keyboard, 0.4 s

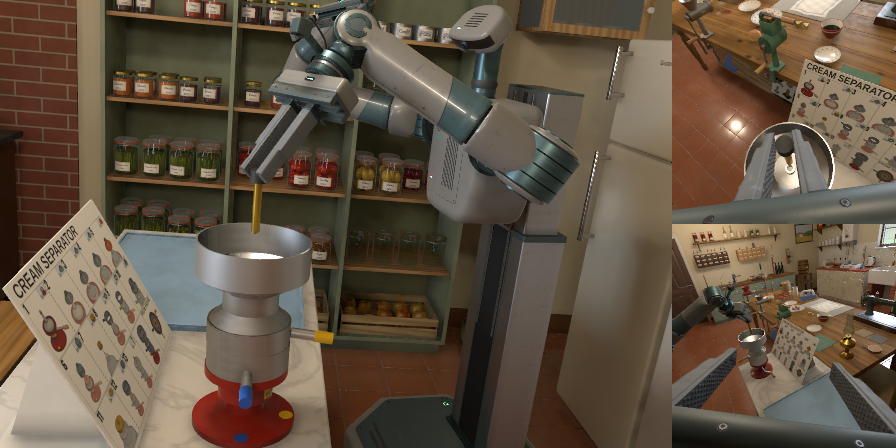R -37 4 1613, -35 33 -88, -86 27 44, 128. L -91 199 921, -47 73 -50, -73 0 68, 23. Base. Camera 601, 3 28 96, 100 -9 0

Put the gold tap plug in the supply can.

L> d1 f41 s1 x23
